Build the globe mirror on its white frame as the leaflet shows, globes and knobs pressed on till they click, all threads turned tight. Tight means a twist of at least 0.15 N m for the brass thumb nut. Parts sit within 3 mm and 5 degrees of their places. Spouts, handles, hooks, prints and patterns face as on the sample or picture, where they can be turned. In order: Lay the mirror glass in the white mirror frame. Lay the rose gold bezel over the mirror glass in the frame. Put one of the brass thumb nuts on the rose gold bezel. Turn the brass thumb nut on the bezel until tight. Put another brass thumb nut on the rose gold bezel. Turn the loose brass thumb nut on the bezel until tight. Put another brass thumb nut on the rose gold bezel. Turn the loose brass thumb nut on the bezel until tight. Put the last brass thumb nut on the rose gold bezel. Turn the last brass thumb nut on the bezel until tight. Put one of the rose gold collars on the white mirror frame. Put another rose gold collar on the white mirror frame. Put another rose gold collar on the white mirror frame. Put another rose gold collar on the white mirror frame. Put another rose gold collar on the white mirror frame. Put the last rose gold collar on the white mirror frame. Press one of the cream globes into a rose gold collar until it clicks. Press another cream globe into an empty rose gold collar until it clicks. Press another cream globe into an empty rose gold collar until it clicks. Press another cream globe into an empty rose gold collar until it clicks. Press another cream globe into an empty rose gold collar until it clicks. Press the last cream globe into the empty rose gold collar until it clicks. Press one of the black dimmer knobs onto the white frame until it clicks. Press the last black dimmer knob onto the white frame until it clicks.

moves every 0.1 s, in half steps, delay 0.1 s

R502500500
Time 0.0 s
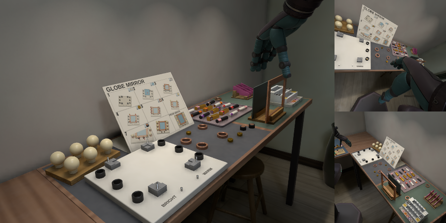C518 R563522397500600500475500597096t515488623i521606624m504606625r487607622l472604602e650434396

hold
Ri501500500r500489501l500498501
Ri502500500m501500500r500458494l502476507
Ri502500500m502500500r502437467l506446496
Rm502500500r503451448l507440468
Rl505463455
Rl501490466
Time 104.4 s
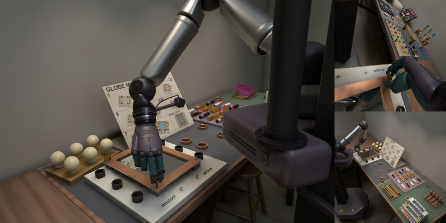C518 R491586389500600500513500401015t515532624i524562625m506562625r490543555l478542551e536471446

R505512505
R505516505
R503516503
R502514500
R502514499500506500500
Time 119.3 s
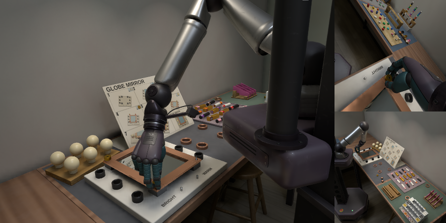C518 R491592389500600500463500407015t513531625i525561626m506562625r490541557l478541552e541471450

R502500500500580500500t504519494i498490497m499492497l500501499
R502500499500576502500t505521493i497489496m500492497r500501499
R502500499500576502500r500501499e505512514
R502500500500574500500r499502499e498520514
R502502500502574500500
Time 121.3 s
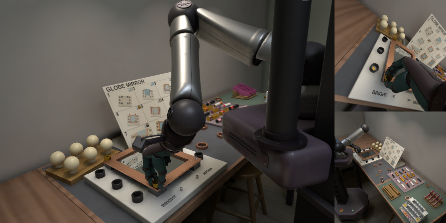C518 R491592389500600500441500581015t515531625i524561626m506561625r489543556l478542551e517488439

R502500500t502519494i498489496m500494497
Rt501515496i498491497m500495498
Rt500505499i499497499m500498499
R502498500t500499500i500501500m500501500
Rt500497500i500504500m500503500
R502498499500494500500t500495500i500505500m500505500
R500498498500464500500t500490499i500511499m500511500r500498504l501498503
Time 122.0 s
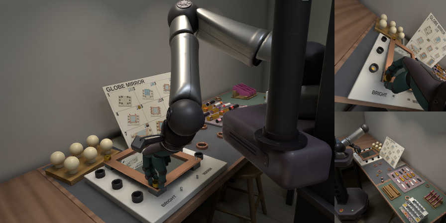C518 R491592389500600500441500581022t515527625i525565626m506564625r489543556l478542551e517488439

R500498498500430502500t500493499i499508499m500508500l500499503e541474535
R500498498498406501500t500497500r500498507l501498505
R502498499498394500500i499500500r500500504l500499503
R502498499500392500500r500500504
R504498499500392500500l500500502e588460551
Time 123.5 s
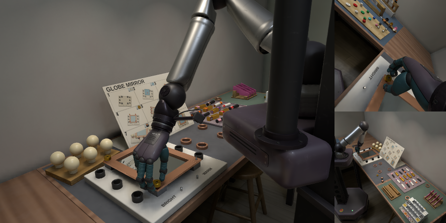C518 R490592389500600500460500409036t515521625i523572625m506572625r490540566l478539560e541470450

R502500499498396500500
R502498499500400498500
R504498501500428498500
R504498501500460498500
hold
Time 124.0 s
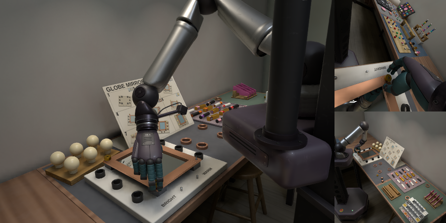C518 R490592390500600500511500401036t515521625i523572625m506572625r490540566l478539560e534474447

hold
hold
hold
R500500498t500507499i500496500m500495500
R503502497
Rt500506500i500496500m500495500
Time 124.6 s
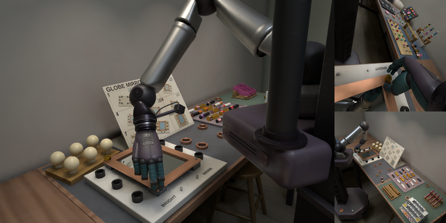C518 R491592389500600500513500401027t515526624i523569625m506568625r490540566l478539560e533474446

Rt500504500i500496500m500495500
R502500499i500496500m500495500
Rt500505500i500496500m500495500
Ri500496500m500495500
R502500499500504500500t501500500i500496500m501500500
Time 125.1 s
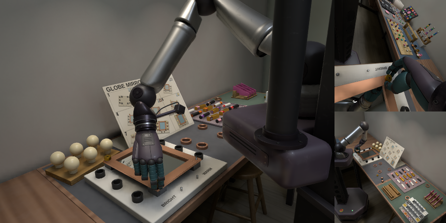C518 R491592389500600500513500401019t515529625i524563625m506562626r490540566l478539560e533474446

R502502499500528500500i500498500
R502502500500556502500t501510497i500498499m500496498r500500499l501500499
R502500500500576502500t502517495i499496498m499492497r500500497l501500497
R502500500500582500500t503522493i499492497m499490496
R502500499500580500500t503520494r500500497l501500497
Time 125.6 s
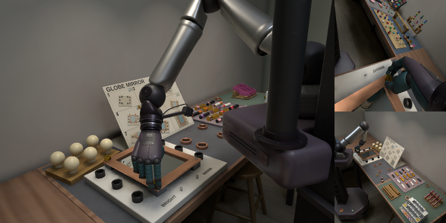C518 R490592389500600500472500404015t513531624i524562625m506561625r490540563l479539557e538471449

R502500499500576500500r500500497
R502500499500574502500t505519494l500500498
R502500499500568502500r500500497l500500498
R502500499500550500500
Rr500501497l500501498
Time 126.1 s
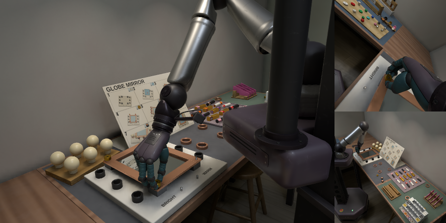C518 R491592389500600500432500427015t513531624i524561625m506561625r490540559l479540554e543470451

hold
hold
Rt506519494r500501498l500501498
hold
R502500499500508502500
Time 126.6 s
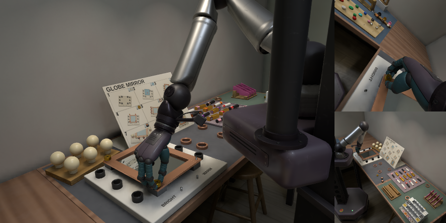C518 R491592389501600500430501428015t513531624i524562625m506561625r490541557l478541551e543470451

R502500499500524502500t506519494i498492497r500502499
R503500497500540500500e505512514
R503500497500548500500
R502500499500542500500
hold
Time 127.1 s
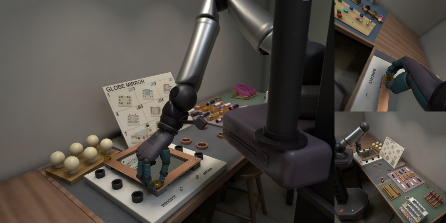C518 R491592389500600500414500449015t514531624i524562625m506561625r490543556l478541551e544472453

hold
hold
R502500499500502500500
hold
hold
R502498499t505514496i498493498m500493497
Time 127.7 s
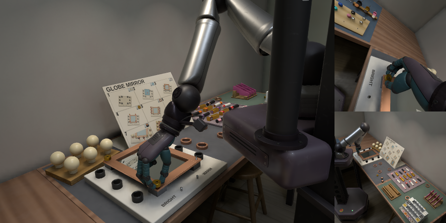C518 R491592389501600500412501452015t514531624i524562625m506561625r490543556l478541551e544472453

Rt502505499i499498499m500498499
Rt500499500i500501500m500501500
Rt500497500i500503500m500503500
Rt500495500i500505500m500505500
R502498499t501491500i500509500m500510500r500498504l500500503
Rt501493500i500506500m500508500r500499504l500499503
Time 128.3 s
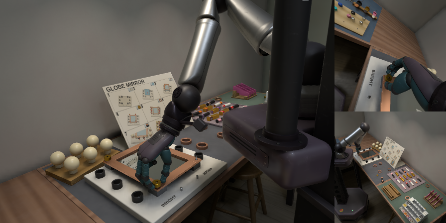C518 R491592389501600500412500452032t514523624i524570625m506570625r490542558l478541552e544472453

Rt501497500m500504500r500498507l501498506
Rl500499503
Ri500501501r500500504l500500502
Rt501506500i500497501m500495500r500500503l501499503
R500500498t501505500i500496500
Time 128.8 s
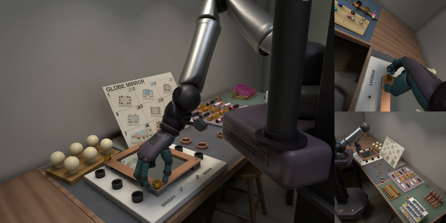C518 R491592389501600500412500452033t515523624i524571626m506571625r490541564l478539557e544472453

Rt500505500i500494500m500495500
Rt500504500i500494500m500495500
R502500499t500504500i500495500m500495500
Rt500504500i500494500m500495500
Rt500499500i500494500m500495500
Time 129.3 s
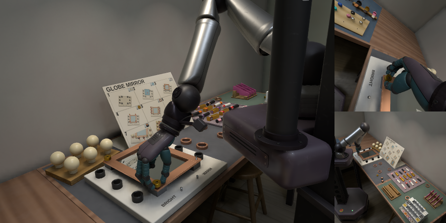C518 R491592389501600500412500452019t515529625i524563626m506563626r490540566l479539559e544472453

Rt500501500i499499500m500499500
Rt501512497i498495498m500495498r500500499l500501499
Rt502523492i498490496m500491495r500500497l500500498
Rt503529489i498486495m499487494l501500497
Rm499488494r500500497l501500497
R502500499500508502500i497485494m499487494r500500497
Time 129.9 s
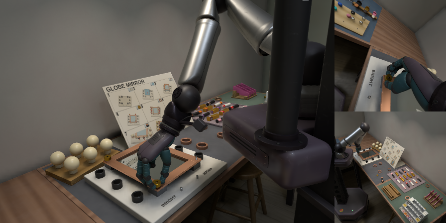C518 R491592389501600500412500452015t515531624i524561626m505561625r491540563l479539556e544473453

R502500499500520502500l500500498
R502500499500530500500r500500497l500500498
R502500499500536500500
R502500499502540500500t505527489r499501497l500501498
R502498500502540500500
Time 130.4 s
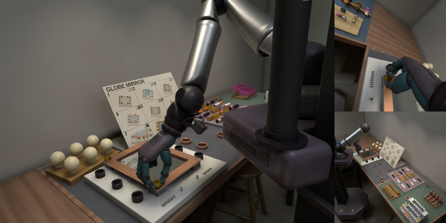C518 R491592389500600500405500470014t512531624i524560625m505561625r490540559l479539553e542475454

R502500500500540500500
R502498500500540500500t507527489r500501498l500501499
R502498500500540500500
R502500499502540500500
R502500499502534500500r500502499l500501499
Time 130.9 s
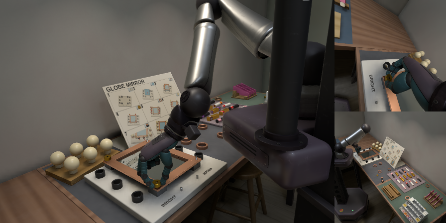C518 R491592389500600500400500498014t514532624i524561625m505560625r490542556l478541551e537478453

hold
R502498500500510500500
hold
hold
hold
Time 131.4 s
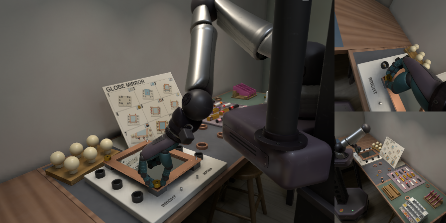C518 R491592389500600500400500507014t514532624i524561625m505561625r490543556l478542550e535479452

R502498500500514500500
R502498499500528500500
R500500498500538500500e465520485
R502500499502542500500
R502498500502542500500
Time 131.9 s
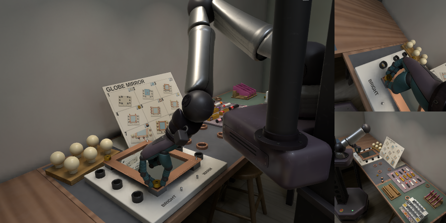C518 R491592389500600500404500528014t513532624i524561625m505561625r490543556l478542550e531481450

R502498500502542500500
R502498500500544500500
R502500500500542500500e468522481
R502498500500530500500t508527489
hold
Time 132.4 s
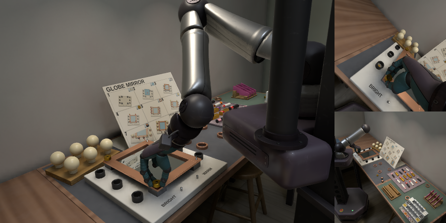C518 R491592389500600500415500552014t512531624i524560625m505561625r490543556l478542550e524485446

hold
hold
hold
R502498500500512500500
R502498500500524500500t510528489
R502500500500534500500
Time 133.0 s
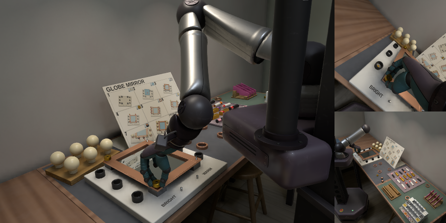C518 R491592389500600500418500557014t513531624i524560625m505561625r490543556l478542550e522486445

R502498500502534500500
R502498499502526500500
hold
hold
hold
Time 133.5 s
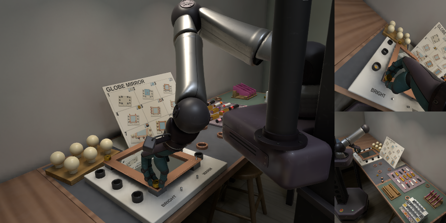C518 R491592389500600500428500569014t513531624i524560625m505561625r490543556l478542550e519488442

hold
R502498500500512500500
R502498500500524500500e487516495
R502500500500534500500
R502500500500534500500
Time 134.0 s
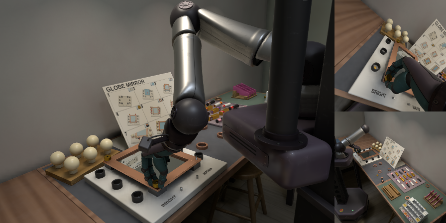C518 R490592389500600500438500578014t515531624i524560625m505561625r490543556l478542550e517490441

R504498501500526500500
hold
hold
hold
hold
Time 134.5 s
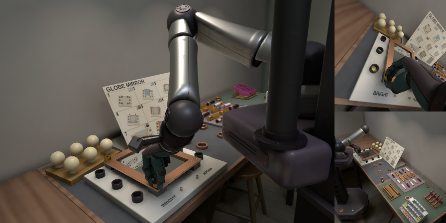C518 R490592389500600500444500583014t515531624i524560625m505561625r490543556l478542550e516491440

R504498501500514500500
R504498501500528500500
R504498501500538500500
R504498501500542500500
R504498501500544500500
R504500501500544500500
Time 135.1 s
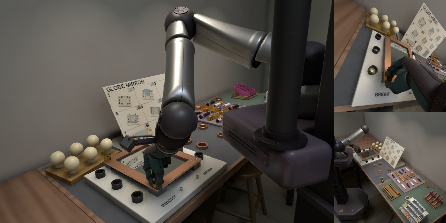C518 R490592389500600500465500594014t513532624i524560625m505561625r490543556l478542550e513493438

R504498501500544498500e486524490
R504498501500542498500
R502498500500532500500t511528489i497485494
hold
hold
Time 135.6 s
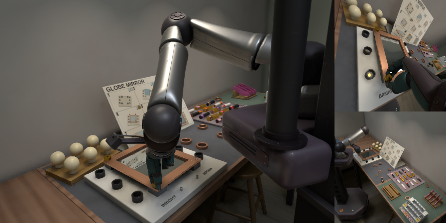C518 R490592389500600500488500599014t512532624i525560625m505561625r490543556l478542550e511497436

hold
Rt513528489i495485494
hold
Rt507515496i498492498m500494498
Rt500501500i501499500m500499500
R502496499t500498500i502502500m500502500
R502498499t501497500i501504500m500504500
R502498499500480500500t502491500i500511500m500511500r500499502l500499501
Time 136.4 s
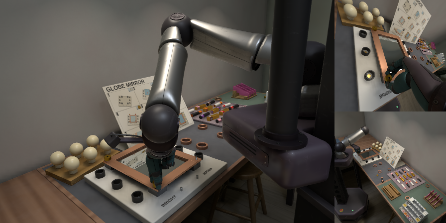C518 R491592389500600500490500600018t511529624i526562625m505562625r490543556l478542550e511497436

R502498499500444500500t503491500i499510500m501510500r500496504l501498505
R502498500500410500500t503495500m501506500r500499505l500499504e529468522
R502498500500392500500i499502500r500499503l501498504
R504498499500384500500t501501500i499500500r500501504l501499504
R504498499500382500500l501499504
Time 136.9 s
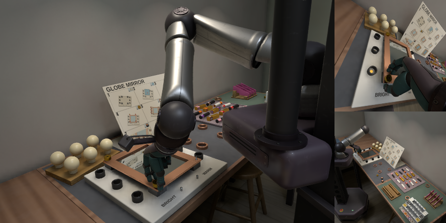C518 R490592389500600500444501583036t515521624i525572625m506572625r490541561l479539556e518490441

R504498499500380502500r500501503e584452561
R504498499500382502500r500500502
R504498499500402502500l500500501
R504498499500438502500r500499501
hold
